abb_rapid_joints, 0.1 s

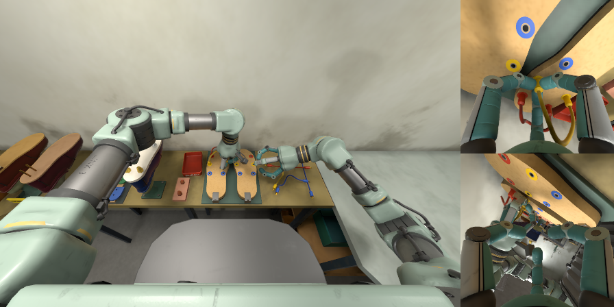R joints 31 42 -30 109 117 -77 -120, 463 -104 108, 12 86 -49, -99 9 -9, 37, tips 0 -27 132, 23 13 133, -23 14 132. L joints 84 9 -99 82 113 -102 85, 521 16 39, 3 10 -99, -93 35 0, 7, tips 0 13 131, 9 -5 132, -10 -6 131. Torso joints 370. Base. Head 0 49. Camera 104 -1 582, 66 0 -75, 0 -100 0
T_ROB_R: MoveAbsJ [30.6,42.3,-30.4,109.3,117.5,-77.2,-120.4], vmax, fine, tool0;
T_ROB_R: g_MoveTo 37.1;
T_ROB_R: Set_thumb [0.0,-26.8,132.4];
T_ROB_R: Set_index [22.5,13.3,132.5];
T_ROB_R: Set_middle [-22.9,13.6,132.3];
T_ROB_L: MoveAbsJ [83.7,9.3,-98.8,82.0,113.0,-101.6,84.8], vmax, fine, tool0;
T_ROB_L: g_MoveTo 7.5;
T_ROB_L: Set_thumb [0.0,12.9,131.4];
T_ROB_L: Set_index [9.0,-5.2,132.0];
T_ROB_L: Set_middle [-10.2,-6.1,131.2];
Set_torso [370.0];
Set_base [0.0,0.0,0.0];
Set_head [0.0,48.7];

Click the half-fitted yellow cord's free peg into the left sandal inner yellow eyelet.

T_ROB_R: MoveAbsJ [30.6,42.3,-30.4,109.2,117.5,-77.2,-120.4], vmax, fine, tool0;
T_ROB_R: g_MoveTo 37.3;
T_ROB_R: Set_index [22.6,13.4,132.4];
T_ROB_R: Set_middle [-23.0,13.9,132.6];
T_ROB_L: MoveAbsJ [82.8,9.1,-98.9,81.2,112.0,-101.1,84.3], vmax, fine, tool0;
T_ROB_L: g_MoveTo 0.0;
T_ROB_L: Set_thumb [0.0,-2.0,120.0];
T_ROB_L: Set_index [-10.9,6.5,111.7];
T_ROB_L: Set_middle [9.0,5.6,114.1];
Set_base [-0.1,-0.1,0.0];
